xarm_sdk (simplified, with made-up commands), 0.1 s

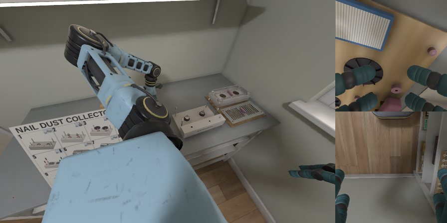R 411 -21 275, 0 0 -100, 0 100 0, 112, tips 19 -66 131, 19 66 131, -19 66 131, -19 -66 131. L 105 600 73, -28 -11 -95, 35 -93 0, 31, tips 19 24 109, 19 -24 109, -19 -23 109, -19 24 109. Base. Head 72 49. Camera 76 77 578, 20 63 -75, 95 -30 0
right.set_servo_cartesian([410.6, -21.2, 275.2, -180.0, -0.1, 180.0])
right.set_gripper_position(850)
right.move_thumb(18.6, -65.8, 131.2)
right.move_index(18.6, 65.7, 131.2)
right.move_middle(-18.6, 65.7, 131.2)
right.move_ring(-18.6, -65.7, 131.2)
left.set_servo_cartesian([105.0, 600.4, 72.7, 180.0, 17.4, 20.8])
left.set_gripper_position(239)
left.move_thumb(18.6, 23.9, 109.0)
left.move_index(18.6, -23.7, 108.7)
left.move_middle(-18.6, -23.3, 109.3)
left.move_ring(-18.6, 23.9, 109.1)
base.move(0.0, 0.0, 0.0)
head.move(72.3, 48.8)

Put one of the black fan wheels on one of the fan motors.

right.set_servo_cartesian([410.8, -21.2, 275.1, -180.0, -0.1, 180.0])
left.set_servo_cartesian([56.8, 617.8, 57.9, 180.3, 17.8, 27.4])
left.move_thumb(18.6, 24.5, 109.0)
left.move_index(18.6, -24.0, 108.8)
left.move_middle(-18.6, -23.3, 109.4)
left.move_ring(-18.6, 24.4, 108.7)
base.move(0.1, 0.0, 0.0)
